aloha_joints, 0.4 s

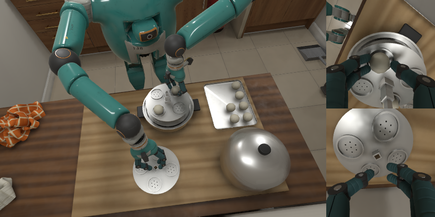R joints 104 38 -92 54 100 -58 -53, 697 -115 84, 31 14 -94, -3 99 14, 22, tips 0 -20 145, 12 19 147, -12 19 146. L joints 119 49 -96 108 -75 71 99, 425 58 132, 0 0 -100, 94 34 0, 35, tips 0 27 146, 12 -26 147, -12 -26 147. Torso joints 455. Base. Camera 887 -83 805, -50 8 -86, 27 96 -7
[2.076, 0.856, -1.679, 1.890, -1.307, 1.245, 1.730, 0.28, 0.000, 0.027, 0.146, 0.012, -0.026, 0.147, -0.012, -0.026, 0.147, 1.811, 0.663, -1.611, 0.947, 1.739, -1.009, -0.918, 0.18, 0.000, -0.020, 0.145, 0.012, 0.019, 0.147, -0.012, 0.019, 0.146, 0.455, 0.000, 0.000, 0.000]

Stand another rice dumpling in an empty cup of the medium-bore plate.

[2.096, 0.867, -1.662, 1.888, -1.281, 1.269, 1.720, 0.37, 0.000, 0.033, 0.146, 0.012, -0.031, 0.147, -0.012, -0.031, 0.147, 1.811, 0.664, -1.610, 0.947, 1.739, -1.009, -0.918, 0.18, 0.000, -0.021, 0.145, 0.012, 0.019, 0.146, -0.012, 0.019, 0.147, 0.455, 0.000, 0.000, 0.000]
